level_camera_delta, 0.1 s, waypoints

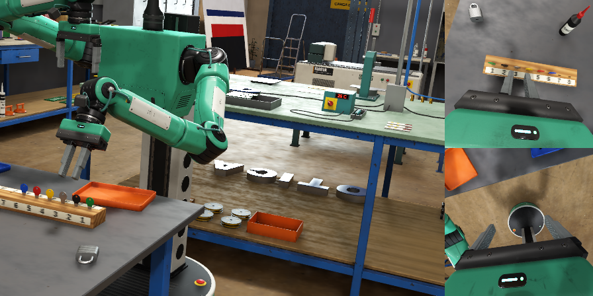R -393 207 1679, 0 100 0, -91 0 41, 110. L -310 403 1286, -18 82 -54, -95 0 31, 23. Camera 499, 2 24 97, 100 -9 0

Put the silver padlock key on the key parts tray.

R500500500500500500500 L500520488
